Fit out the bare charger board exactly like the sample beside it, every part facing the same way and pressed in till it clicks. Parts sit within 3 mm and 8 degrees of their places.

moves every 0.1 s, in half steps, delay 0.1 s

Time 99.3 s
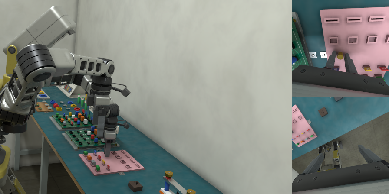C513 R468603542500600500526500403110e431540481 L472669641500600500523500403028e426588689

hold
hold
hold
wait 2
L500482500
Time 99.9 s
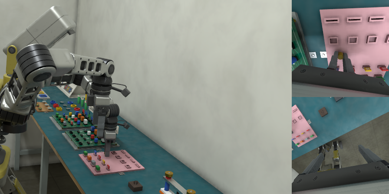C513 R468603542500600500526500403110e431540481 L472669641500600500523500403017e426588689

L496462507
L483448531e470468527
L467448559e443466547
L453464587e421478559
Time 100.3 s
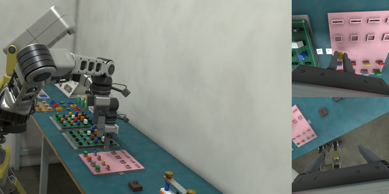C513 R468603542500600500526500403110e431540481 L470661645500600500523500403017e423584692

L443484602e406490561
L438494610
L438498611
L440500612
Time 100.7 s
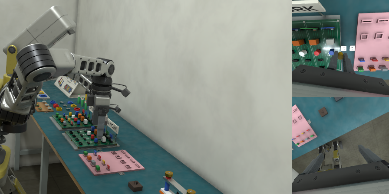C513 R468604542500600500526500403110e431540481 L458657666500600500523500403017e403581705

L438502611
L438500610
L441500608
L449504596
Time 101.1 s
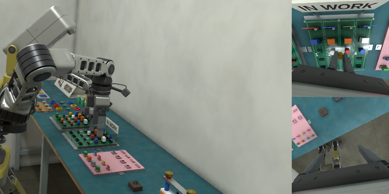C513 R468603542500600500526500403110e431540481 L444657690500600500523500403017e380585711

L458510578
L472516548
L487518523
L496514507
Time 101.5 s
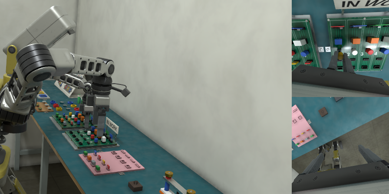C513 R468603542500600500526500403110e431540481 L437659704500600500523500403017e367588711

hold
hold
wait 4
L502504501
L502508501
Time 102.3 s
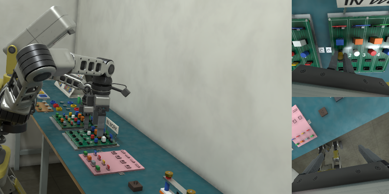C513 R468603542500600500526500403110e431540481 L436661704500600500523500403017e367588711

L500510500
L500508500
L500508500
L500508500
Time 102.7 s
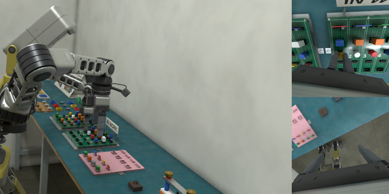C513 R468603542500600500526500403110e431540481 L437662704500600500523500403017e367588711

L500506500
hold
hold
L500508500
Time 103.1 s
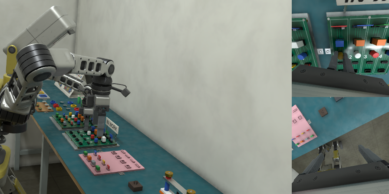C513 R468603542500600500526500403110e431540481 L437664704500600500523500403017e368588711

L498516499
L496526501499500502500
L494536500
L494538500
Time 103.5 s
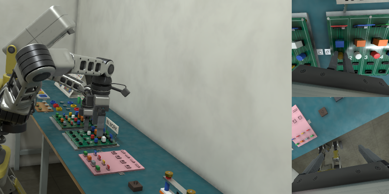C513 R468603542500600500526500403110e431540481 L436665704500600501523501403017e368588712

L494536500
L496522499
L498506499498500501500
L500498500
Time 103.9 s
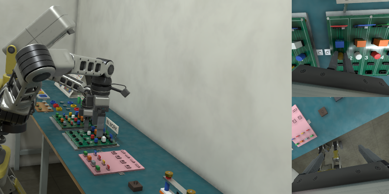C513 R468604542500600500526500403110e431540481 L437665704500600501523501403017e368588712

L500492500
L500490500
hold
hold
L500494500500500500511
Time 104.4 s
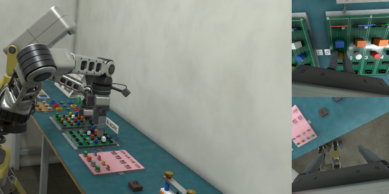C513 R468603543500600500526500403110e431540481 L436665704500600500523500403017e368589711

hold
L501478498
L502462492
L511448468500498500500
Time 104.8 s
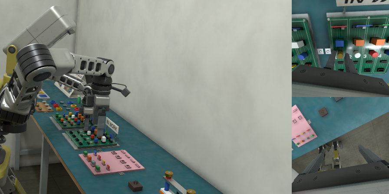C513 R468603542500600500526500403110e431540481 L437662704500600500523500403028e367588711

Re500500500 L519448439500494500500e525482501
L531466411500490500500e548476501
L536484392499488502500
L539496382499486502500
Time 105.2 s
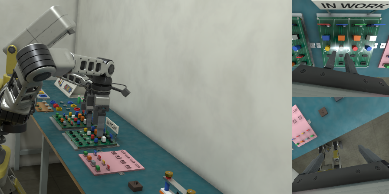C513 R468603542500600500526500403110e431540481 L442653690500600500528500404028e372585712

L540500380500482500500
L540502380500482500500
L540502380498482499500e610480464
L540504380498484499500
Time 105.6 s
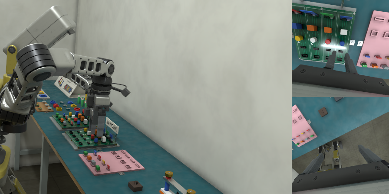C513 R468603542500600500526500403110e431540481 L450653664500600501539501408028e392582709

L538508386498486499500
L533526403500490500500
L527540426
L514542458
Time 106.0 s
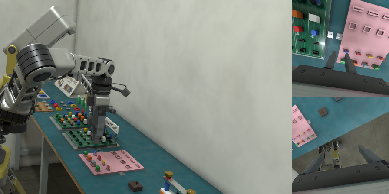C513 R468603542500600500526500403110e431540481 L458657642499600501547501412028e414580698

L505532483
L501518496
hold
L501500502
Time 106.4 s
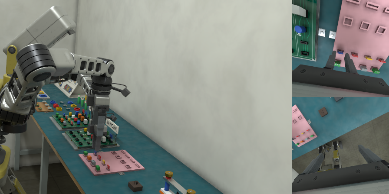C513 R468603542500600500526500403110e431540481 L459662638499600500547501412028e420584694

hold
hold
L500500500
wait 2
L500508500
L500516500
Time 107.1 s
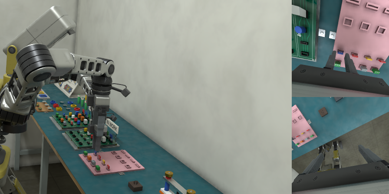C513 R468603542500600500526500403110e431540481 L459662638500600500547500412028e420584694

L500522500
L498520499
L500514500
L500508500
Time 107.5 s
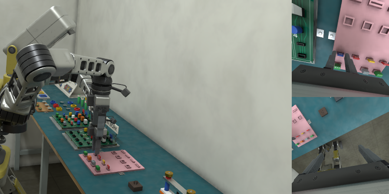C513 R468603542500600500526500403110e431540481 L459666638500600500547500412028e421586694

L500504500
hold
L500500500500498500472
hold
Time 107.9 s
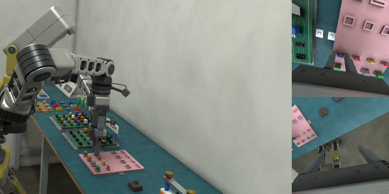C513 R468603542500600500526500403110e431540481 L459667638500600500547500412028e421586694

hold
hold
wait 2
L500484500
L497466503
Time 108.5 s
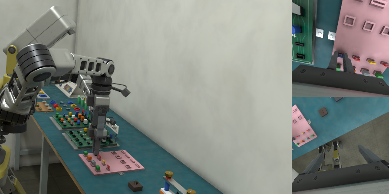C513 R468603542500600500526500403110e431540481 L459667638500600500548501412018e421586694

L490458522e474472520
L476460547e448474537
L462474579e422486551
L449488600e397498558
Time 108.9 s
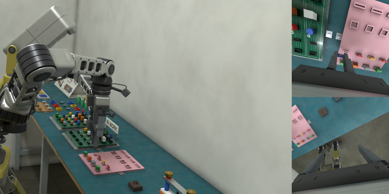C513 R468604542500600500526500403110e431540481 L456659645500600500548500412019e415582698

L445496609e383506555
L444500611e380512543
L444500611e374514534
L444500611e380518521
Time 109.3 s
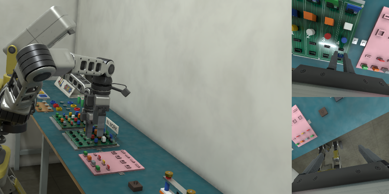C513 R468603542500600500526500403110e431540481 L444658668500600500548500412018e391583709

L445500609500500500500
L445502607
L453506593
L463508575
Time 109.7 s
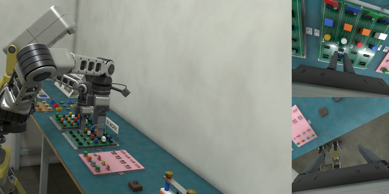C513 R468603542500600500526500403110e431540481 L432658691500600499548499412018e366587711

L476516547
L490518522
L496514505
L499506502
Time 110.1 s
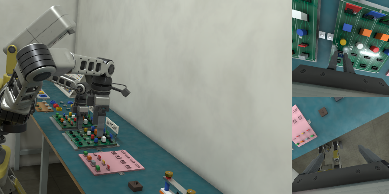C513 R468603542500600500526500403110e431540481 L428661700500600500548500412018e358589710

L500500500
hold
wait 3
L500504500
L500508500
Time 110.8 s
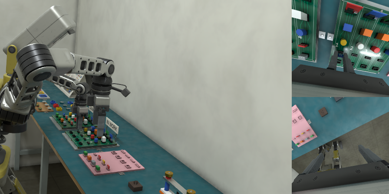C513 R468603542500600500526500403110e431540481 L428661700500600500548500412018e358589710

L500512500
L500514500
L498516499
L498522499499500502500
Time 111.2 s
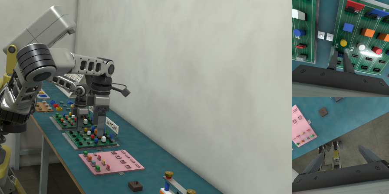C513 R468603542500600500526500403110e431540481 L428663700500600500548500412018e359589710

L496528501
L496530501
L496528501
L496528501
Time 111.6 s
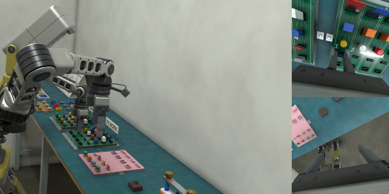C513 R468603542500600500526500403110e431540481 L428665700500600500548500412018e359589710

L494530500
L494532500
L494534500
hold
L494534500
hold
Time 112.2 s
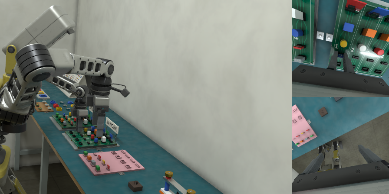C513 R468604542500600500526500403110e431540481 L428665700500600501548500412018e359589710

hold
L494530500
L496518501
L498506499
L498498499
L500494500500500500500
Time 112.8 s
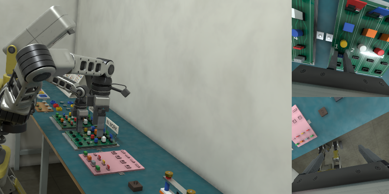C513 R468604542500600500526500403110e431540481 L428665700500600500548500412018e359590710

L500492500
hold
hold
L500496500500500500511
hold
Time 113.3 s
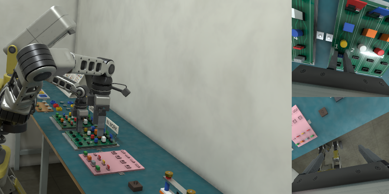C513 R468603543500600500526500403110e431540481 L428665700500600500548500412018e359590710

L501476496
L506456487
L522446458
L539452426
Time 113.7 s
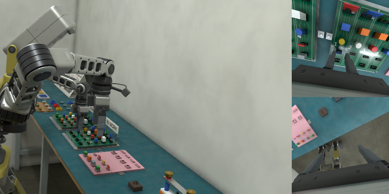C513 R468603542500600500526500403110e431540481 L429659698500600500548500412029e359589710

L554470397e588472506
L560488382e612464502
L561498378e630464488
L561500376
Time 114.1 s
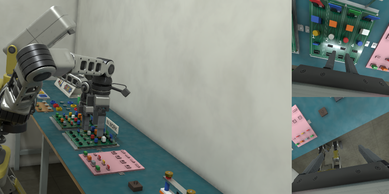C513 R468604542500600500526500403110e431540481 L440653676500600500548500412029e376584711

L564500375
L564502375
L564502375
L563506378
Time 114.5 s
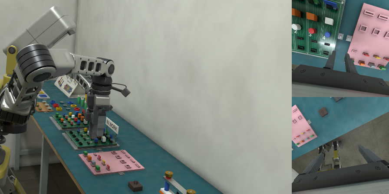C513 R468603542500600500526500403110e431540481 L454653649499600500548501412029e405579704

L555522393e601506422
L546538411
L530542446
L513536477
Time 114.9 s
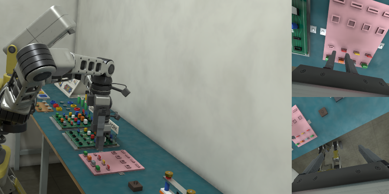C513 R468603542500600500526500403110e431540481 L464658628499600500548501412029e427580688

L505522497
hold
hold
hold
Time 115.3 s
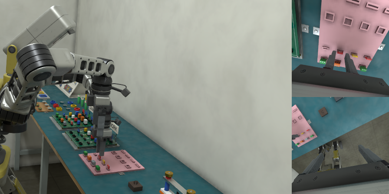C513 R468603542500600500526500403110e431540481 L465662627500600500548500412029e430583685

hold
L500508500
L500516500
L499522502
L499520502
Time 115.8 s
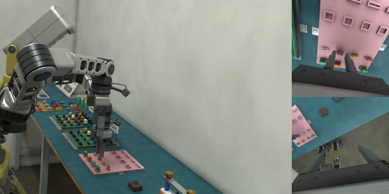C513 R468603542500600500526500403110e431540481 L465664627500600500548500412029e430584685

L500514500
L500508500
L500504500
hold
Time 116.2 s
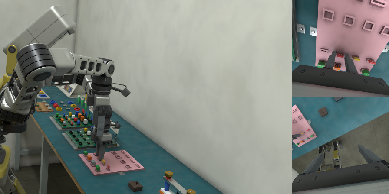C513 R468603542500600500526500403110e431540481 L465667627500600500548500412029e430586684

hold
L500500500500500500471
hold
hold
hold
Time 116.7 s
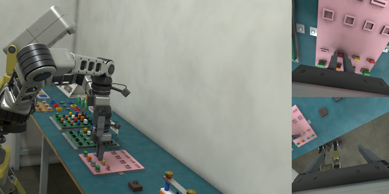C513 R468603542500600500526500403110e431540481 L465667627500600500548500412018e430586684

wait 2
L500482500
L499466504
L490458522
L475462547
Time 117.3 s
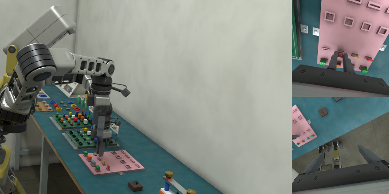C513 R468603542500600500526500403110e431540481 L465663628500600500548500412018e429584685

L462474579
L449488600e414488570
L443498609e400492570
L442500611
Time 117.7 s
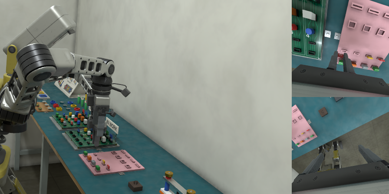C513 R468603542500600500526500403110e431540481 L456658645500600499548499412018e416581697

L442502611
L444500611
L445500609
L445500607
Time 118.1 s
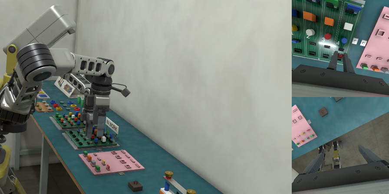C513 R468603542500600500526500403110e431540481 L444658668500600499548499412018e391582709

L453506595
L462510577
L477516545
L488518520
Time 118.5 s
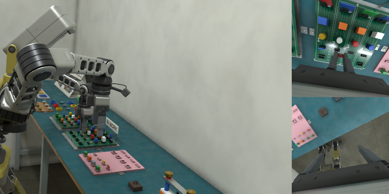C513 R468603542500600500526500403110e431540481 L435659687500600500548500412018e370587712

L496514507
hold
hold
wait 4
L502504499
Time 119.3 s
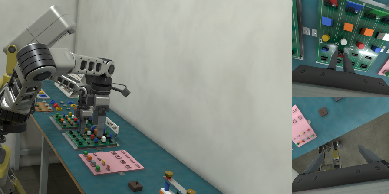C513 R468603542500600500526500403110e431540481 L434662688500600500548500412018e368587712

L502508501
L500510500
L500512500
L500516500
